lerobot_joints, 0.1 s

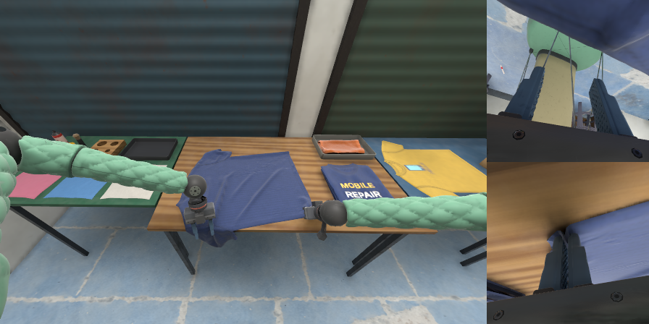R joints 77 66 -117 132 21 -59 88, 581 -298 820, 54 4 -84, -6 100 0, 3. L joints 88 46 -123 124 96 -62 -95, 475 156 835, -41 -11 -91, 26 -97 0, 50. Torso joints 746. Base. Head 0 41. Camera 146 -1 1513, 75 0 -66, 0 -100 0
{"right_j1.pos": 76.8, "right_j2.pos": 66.4, "right_j3.pos": -117.3, "right_j4.pos": 131.7, "right_j5.pos": 20.7, "right_j6.pos": -59.1, "right_j7.pos": 87.8, "right_grip.pos": 3, "left_j1.pos": 88.4, "left_j2.pos": 46.3, "left_j3.pos": -122.7, "left_j4.pos": 124.0, "left_j5.pos": 96.4, "left_j6.pos": -62.4, "left_j7.pos": -94.9, "left_grip.pos": 46, "t1.pos": 746.2, "forward.pos": 0.0, "left.pos": 0.0, "turn_left.pos": 0.0, "pan.pos": 0.1, "tilt.pos": 41.2}

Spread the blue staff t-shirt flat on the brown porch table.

{"right_j1.pos": 76.8, "right_j2.pos": 66.4, "right_j3.pos": -117.3, "right_j4.pos": 131.7, "right_j5.pos": 20.7, "right_j6.pos": -59.1, "right_j7.pos": 87.8, "right_grip.pos": 0, "left_j1.pos": 88.4, "left_j2.pos": 46.3, "left_j3.pos": -122.7, "left_j4.pos": 124.0, "left_j5.pos": 96.4, "left_j6.pos": -62.4, "left_j7.pos": -94.9, "left_grip.pos": 46, "t1.pos": 746.2, "forward.pos": 0.0, "left.pos": 0.0, "turn_left.pos": 0.0, "pan.pos": 0.1, "tilt.pos": 41.1}
